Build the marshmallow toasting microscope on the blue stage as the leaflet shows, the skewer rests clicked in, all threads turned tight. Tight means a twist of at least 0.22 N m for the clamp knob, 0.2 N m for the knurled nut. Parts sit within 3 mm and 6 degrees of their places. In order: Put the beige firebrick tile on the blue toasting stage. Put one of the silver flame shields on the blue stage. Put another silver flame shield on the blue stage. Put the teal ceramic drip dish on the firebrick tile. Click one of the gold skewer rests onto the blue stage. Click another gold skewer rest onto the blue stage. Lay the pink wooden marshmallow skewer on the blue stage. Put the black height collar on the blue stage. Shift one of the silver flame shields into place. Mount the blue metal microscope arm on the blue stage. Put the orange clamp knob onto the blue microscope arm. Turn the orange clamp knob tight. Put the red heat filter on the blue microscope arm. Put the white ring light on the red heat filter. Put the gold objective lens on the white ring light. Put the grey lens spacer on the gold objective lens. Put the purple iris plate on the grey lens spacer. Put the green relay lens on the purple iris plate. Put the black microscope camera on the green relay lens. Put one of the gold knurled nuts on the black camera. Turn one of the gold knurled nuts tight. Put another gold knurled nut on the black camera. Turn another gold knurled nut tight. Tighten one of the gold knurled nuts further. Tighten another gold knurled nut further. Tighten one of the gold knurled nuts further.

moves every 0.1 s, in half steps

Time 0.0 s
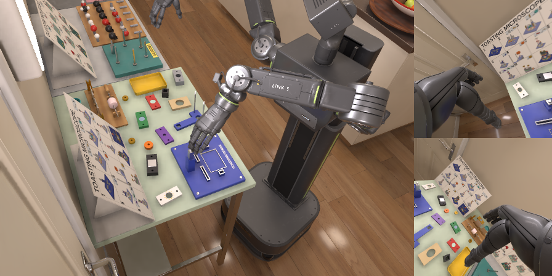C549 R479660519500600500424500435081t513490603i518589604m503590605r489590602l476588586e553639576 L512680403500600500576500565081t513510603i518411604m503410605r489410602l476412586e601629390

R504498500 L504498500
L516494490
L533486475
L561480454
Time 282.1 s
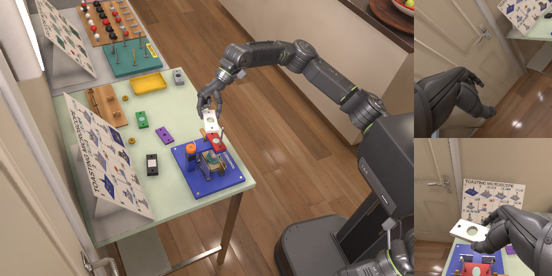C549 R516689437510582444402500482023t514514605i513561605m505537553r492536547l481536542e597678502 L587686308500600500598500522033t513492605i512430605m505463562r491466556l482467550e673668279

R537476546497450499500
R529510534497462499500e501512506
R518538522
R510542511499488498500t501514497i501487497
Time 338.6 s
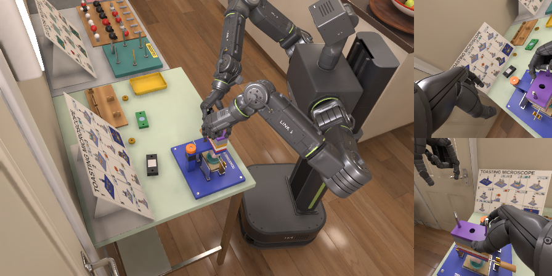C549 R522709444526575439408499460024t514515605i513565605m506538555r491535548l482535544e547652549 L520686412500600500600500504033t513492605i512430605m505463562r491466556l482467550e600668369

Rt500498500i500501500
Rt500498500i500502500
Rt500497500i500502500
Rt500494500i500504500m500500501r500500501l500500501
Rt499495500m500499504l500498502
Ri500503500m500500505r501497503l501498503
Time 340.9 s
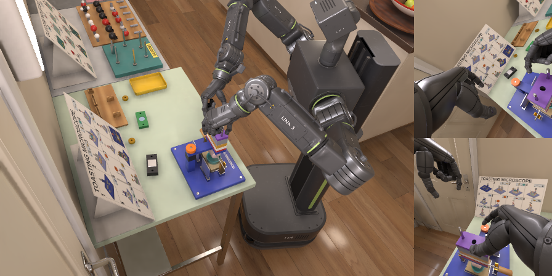C549 R522697443526575439408499460033t513508605i513570605m506537562r492534555l482533550e550645550 L520681412500600500600500504033t513492605i512430605m505463562r491466556l482467550e599665369

R504432504e500444502 L502430504e498438504
R502434504e500446502 L502434502e498440502
R502440502e498446500 L502438502e498444502
R502442502e498446498 L502442502e498444500
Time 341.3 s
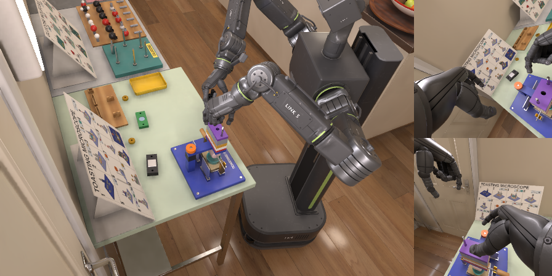C549 R522686444526575439408499460033t513508605i513570605m506537562r492534555l482533550e550636550 L520671412500600500600500504033t513492605i512430605m505463562r491466556l482467550e599655370

R502442502e498446498 L502442502e498442500
R502444502e498446498 L502444502e498444500
R502444502e498446498 L504444502e498444500
R502444502e498446498 L504444502e498444500
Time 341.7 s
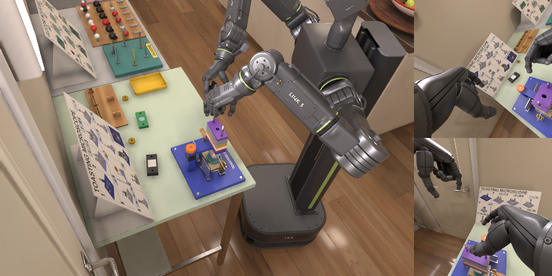C549 R522678444526575439408499460033t513508605i513570605m506537562r492534555l482533550e550627550 L520662412500600500600500504033t513492605i512430605m505463562r491466556l482467550e599646370

R502444502e498446498 L502444502e498444500
R502450502e496448498 L502448502e498446500
R502462502e496454496 L502460504e500454498
Re496472496
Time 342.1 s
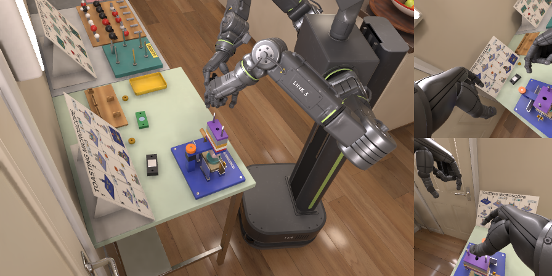C549 R522670443526575439408499460033t513508605i513570605m506537562r492534555l482533550e550618550 L520655412500600500600500504033t513492605i512430605m505463562r491466556l482467550e599638369

hold
L502496502
hold
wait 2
B501500502
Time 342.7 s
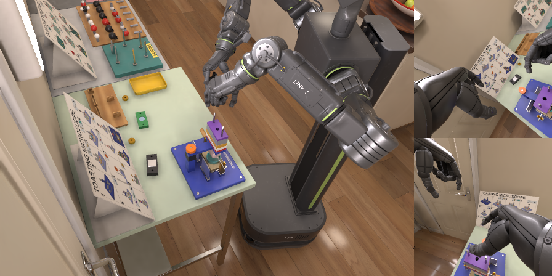C549 R522670443526575439408500460033t513508605i513570605m506537562r492534555l482533550e550616550 L520654412500600500600500504033t513492605i512430605m505463562r491466556l482467550e600636369

B503497510
B507493523
B511488538
B516485551
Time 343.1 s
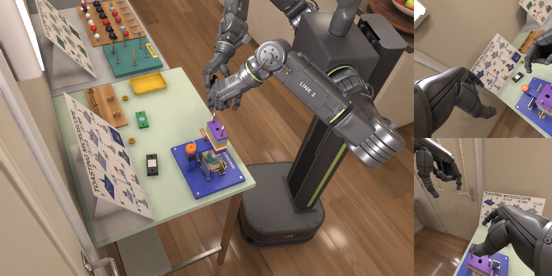C549 R523670439529575441411499455033t513508605i513570605m506537562r492534555l482533550e544616547 L523654408500600500599500511033t513492605i512430605m505463562r491466556l482467550e604636370

B519482561
B522479569
B523478573
B524478575
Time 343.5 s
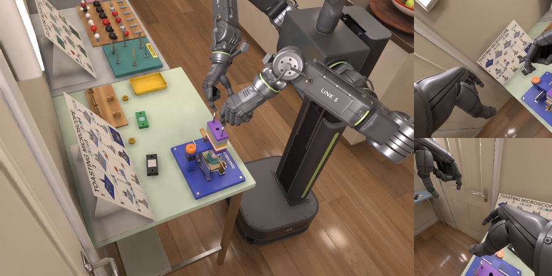C549 R525670426540575448421500438033t513508605i513570605m506537562r492534555l482533550e525616536 L531654395500600500595500530033t513492605i512430605m505463562r491466556l482467550e619636374

B523479573
R503498503 B521480568
B518483559
B515486548
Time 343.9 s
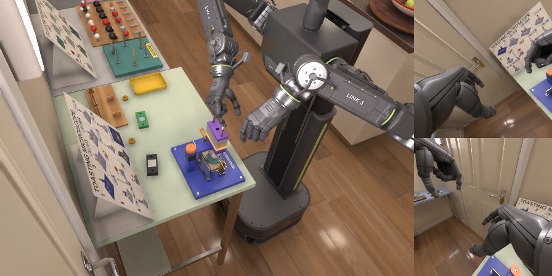C549 R530670413550575457435500424033t513508605i513570605m506537562r492534555l482533550e508616521 L542654385500600500588500548033t513492605i512430605m505463562r491466556l482467550e633636381

B511489536
B506493521
hold
hold
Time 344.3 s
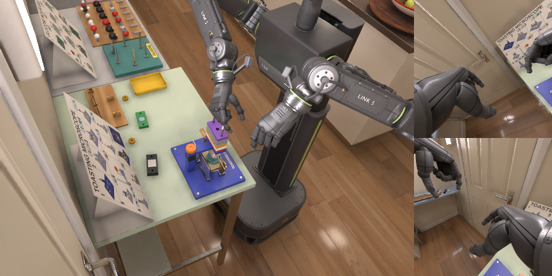C549 R532670409553575461441500419033t513508605i513570605m506537562r492534555l482533550e503616515 L547654381500600500584500554033t513492605i512430605m505463562r491466556l482467550e637636384

hold
hold
hold
hold
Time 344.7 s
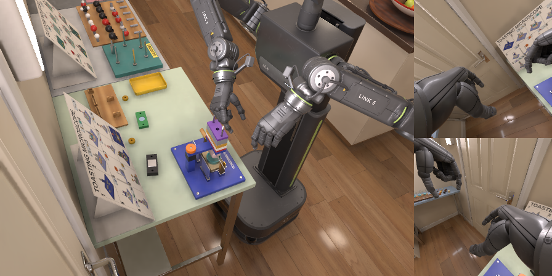C549 R533670409553575461441500419033t513508605i513570605m506537562r492534555l482533550e503616515 L547654381500600500584500554033t513492605i512430605m505463562r491466556l482468550e637636384

hold
hold
hold
hold
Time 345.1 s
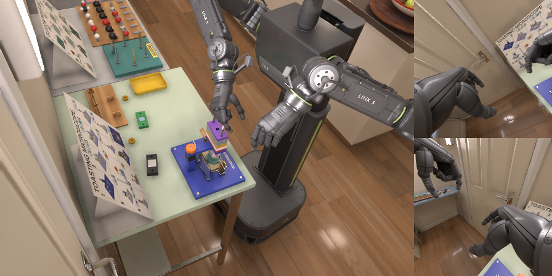C549 R533670409553575461441499419033t513508605i513570605m506537562r492534555l482533550e503616515 L547654381500600500584500554033t513492605i512430605m505463562r491466556l482467550e637636384

hold
R484510521502504504500t500499500i500501501
R467524538505508508500
R446544560510512511500i500501500
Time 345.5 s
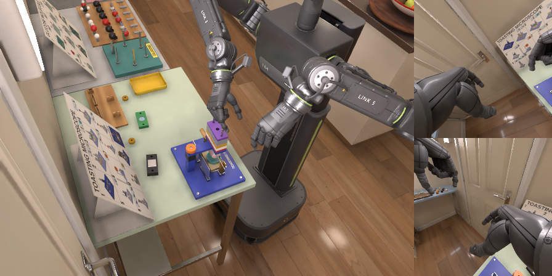C549 R530672412550577461439499421034t513507605i513571606m506537562r492534555l482533550e503616517 L547654381500600500584500554033t513492605i512430605m505463562r491466556l482467550e637636384

R430560574510516514500e480504547
R422570583514518516500e475510551
R420576586514518516500e474516552
R420578586515518517500e473522551
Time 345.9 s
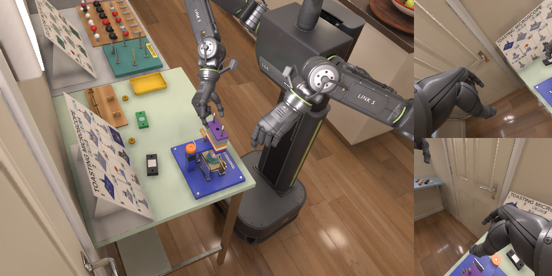C549 R517683425540583462432499427035t513507605i513572605m506537562r492534555l482533550e499617525 L547654382500600500584500554033t513492605i512430605m505463562r491466556l482467550e637636384

R420578586516518515500e470530552
R420578586516520515500e458550556
R419578588516520515500e450570561
R417578587516520515500e450582565
